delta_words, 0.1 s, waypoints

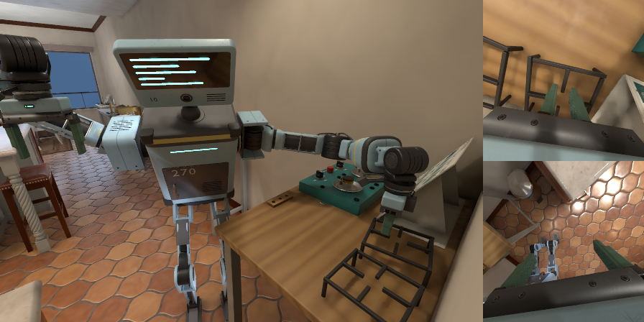R -454 147 490, 0 100 0, -98 0 -21, 110. L 411 409 514, 0 100 0, 66 0 75, 24. Base. Camera 1343, -1 35 94, 100 2 0

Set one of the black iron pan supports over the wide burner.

R right 0 L down 15 tipaway 0 B500500500
